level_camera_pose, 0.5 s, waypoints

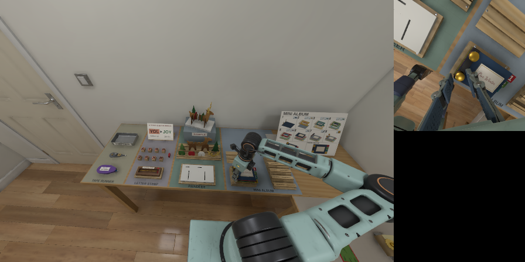R 225 695 347, 0 100 0, 71 0 70, 34. Base. Camera 784, 0 71 71, 100 0 0
R556674337500600500571500570034 B500500500

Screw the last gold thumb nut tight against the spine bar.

R556674337500600500465500594034
